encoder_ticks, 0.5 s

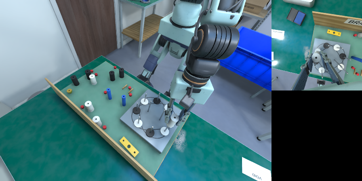R joints -20 36 9 105 -10 28 9, 513 242 173, 17 9 -98, 44 -90 0, 29. Torso joints 308. Base. Camera 760 233 589, -49 -34 -80, -63 77 6
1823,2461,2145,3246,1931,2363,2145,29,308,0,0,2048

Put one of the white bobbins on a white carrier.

1822,2478,2141,3244,1928,2348,2146,0,308,0,0,2048
